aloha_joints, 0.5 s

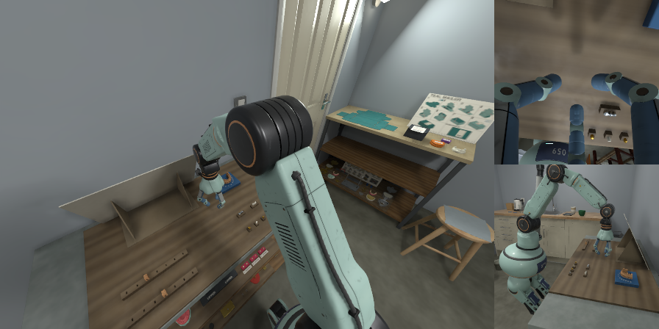R joints 5 22 98 2 51 106, 482 -35 89, -1 2 -100, -37 -93 -2, 40, tips 0 -28 146, 24 14 147, -24 14 147. Torso joints 239. Base. Camera 41 154 650, 60 -51 -61, -64 -77 0
[0.081, 0.387, 1.709, 0.041, 0.892, 1.848, 0.28, 0.000, -0.028, 0.146, 0.024, 0.014, 0.147, -0.024, 0.014, 0.147, 0.239, 0.000, 0.000, 0.000]

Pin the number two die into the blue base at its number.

[-0.206, 0.227, 1.990, -0.026, 0.773, 1.766, 0.28, 0.000, -0.028, 0.146, 0.024, 0.014, 0.147, -0.024, 0.014, 0.147, 0.239, 0.000, 0.000, 0.000]
